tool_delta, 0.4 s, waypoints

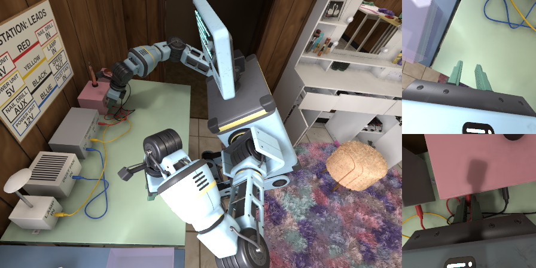R -357 687 801, -40 91 0, -2 -1 100, 11. L -75 588 304, -17 98 -6, -31 0 95, 30. Base. Camera 729, 10 72 69, 99 -14 0

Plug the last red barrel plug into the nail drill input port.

R497499499500499500521 L500499500500501500500 B499500500
